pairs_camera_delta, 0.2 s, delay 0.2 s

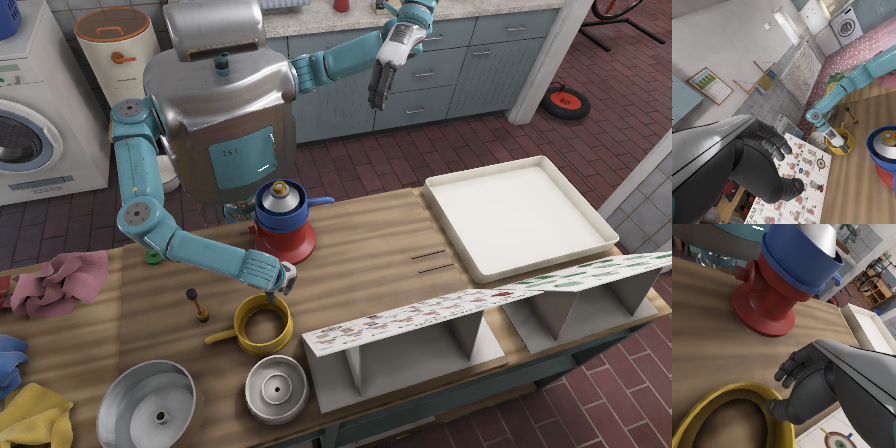R -145 178 970, -17 74 65, 52 -49 70, 26, tips 15 26 124, 24 67 125, 7 67 125. L 93 -253 776, -11 73 67, 40 -59 70, 37, tips 15 -21 124, 24 -73 125, 7 -73 125. Base. Camera 1767, 4 -61 -79

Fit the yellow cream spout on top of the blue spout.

R: position x=-1 y=+18 z=+21 grip=+1 thumb thumb_x=+0 thumb_y=+0 thumb_z=+0 index index_x=+0 index_y=+0 index_z=+0 middle middle_x=+0 middle_y=+0 middle_z=+0 | L: position x=+0 y=+0 z=+0 grip=-1 thumb thumb_x=+0 thumb_y=+0 thumb_z=+0 index index_x=+0 index_y=+0 index_z=+0 middle middle_x=+0 middle_y=+1 middle_z=+0 | base forward=+0 left=+0 turn_left=+0.0
